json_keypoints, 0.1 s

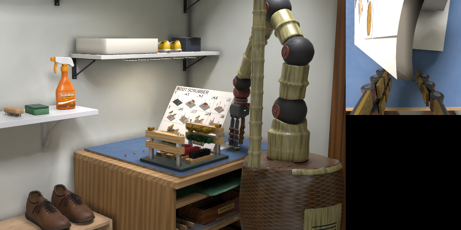R 439 -20 60, 6 3 -100, 42 -91 0, 47. Base. Camera -1406 1107 541, 91 -39 -17, -40 -92 1
{"arm": {"points": [432.0, -23.5, 179.6, 425.1, 10.3, 59.8, 453.5, -50.9, 59.9]}, "base": [0.0, 0.0, 0.000]}

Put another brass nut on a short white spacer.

{"arm": {"points": [432.4, -22.5, 161.9, 425.7, 11.3, 42.1, 454.1, -49.8, 42.2]}, "base": [0.1, 0.0, 0.000]}
